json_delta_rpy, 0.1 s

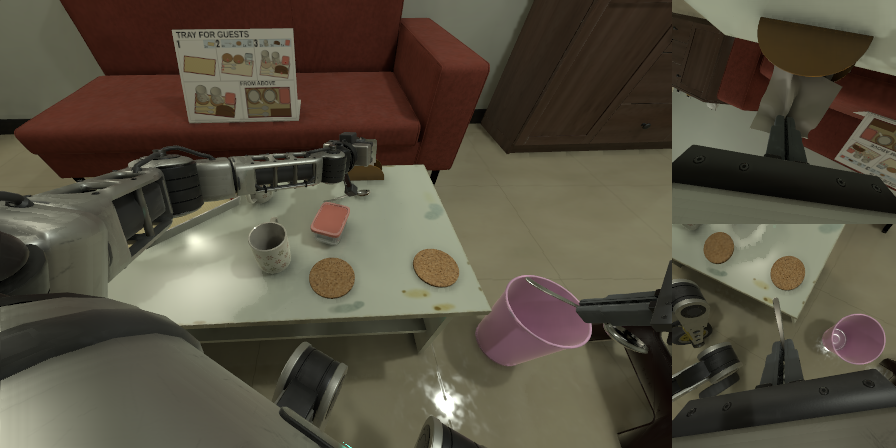R 391 -191 175, 15 42 -89, 94 -34 0, 4. L 696 279 123, 95 10 -28, -14 98 -15, 2. Base. Head 28 48. Camera 109 37 500, 59 32 -74, 47 -88 0

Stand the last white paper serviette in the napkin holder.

{"right": {"grip": 0.00}, "left": {"position": {"x": -0.2, "y": 0.1, "z": -7.4}, "rotation": {"roll": -0.3, "pitch": 0.1, "yaw": 0.0}, "grip": 0.05}}
